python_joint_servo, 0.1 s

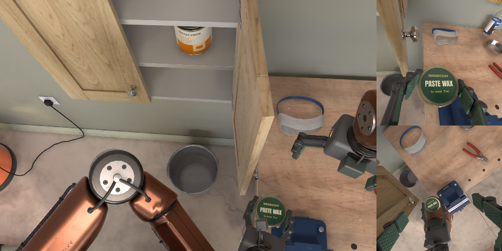R joints 112 53 -91 59 -66 99 -151, 644 -196 406, 0 0 -100, 0 -100 0, 138. L joints 100 16 -101 111 45 -89 129, 562 -134 159, 74 3 -67, 5 -100 0, 81. Torso joints 432. Camera 372 -67 1101, 31 24 -92, 45 -89 -8
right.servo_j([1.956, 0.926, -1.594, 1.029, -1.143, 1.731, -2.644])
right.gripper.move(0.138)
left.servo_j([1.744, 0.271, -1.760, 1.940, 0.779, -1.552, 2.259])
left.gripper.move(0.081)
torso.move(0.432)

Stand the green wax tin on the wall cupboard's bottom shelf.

right.servo_j([1.958, 0.927, -1.594, 1.029, -1.144, 1.732, -2.644])
left.servo_j([1.727, 0.328, -1.748, 2.113, 0.832, -1.723, 2.422])
left.gripper.move(0.072)
torso.move(0.431)
